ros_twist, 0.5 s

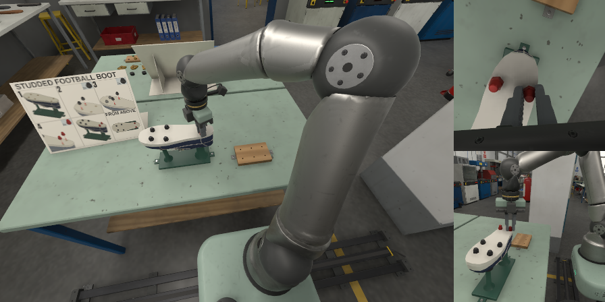R 452 158 179, 0 0 -100, -92 -39 0, 15. Camera 6 138 632, 60 -10 -79, -16 -99 0

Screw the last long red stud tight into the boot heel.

twist: {linear: {x: 0.002, y: -0.001, z: 0.000}, angular: {x: 0.00, y: 0.00, z: -1.94}}
gripper: {position: 0.000}
